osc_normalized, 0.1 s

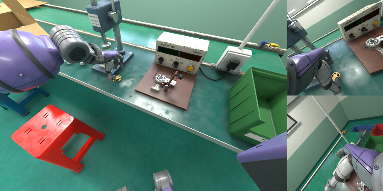R 478 -259 427, 91 8 -40, -7 -93 -35, 96, tips 15 -12 123, 21 106 124, 4 106 125, -13 107 122. L 588 -35 47, -1 -14 -99, -79 61 -8, 33, tips 16 -14 109, 15 -80 110, 6 -44 75, -10 -40 66. Camera 202 -24 370, 57 -19 -80, -32 -95 0

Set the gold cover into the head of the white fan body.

[0.000, 0.000, 0.000, 0.000, 0.000, 0.000, -1.00, 0.000, 0.000, 0.000, 0.000, 0.000, 0.000, 0.000, 0.000, 0.000, 0.000, 0.000, 0.000, 0.005, 0.026, -0.012, 0.053, -0.031, -0.075, 0.32, 0.000, 0.000, 0.000, 0.000, 0.000, 0.000, 0.000, 0.000, 0.000, 0.000, 0.000, 0.000]
